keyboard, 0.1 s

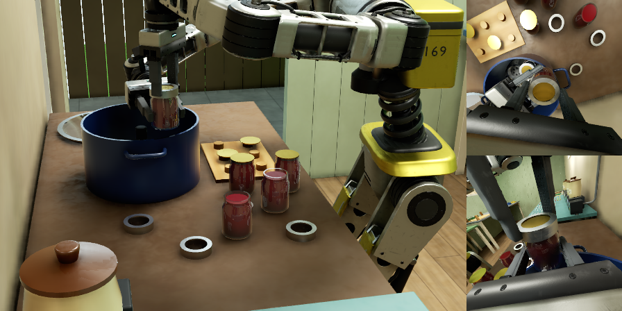R -140 446 1314, 37 18 -91, -93 0 -38, 57. L -139 388 1317, 0 100 0, -39 0 -92, 58. Base. Camera 637, 0 38 92, 100 0 0

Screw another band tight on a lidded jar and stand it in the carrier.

R> f1 z25 L> x6
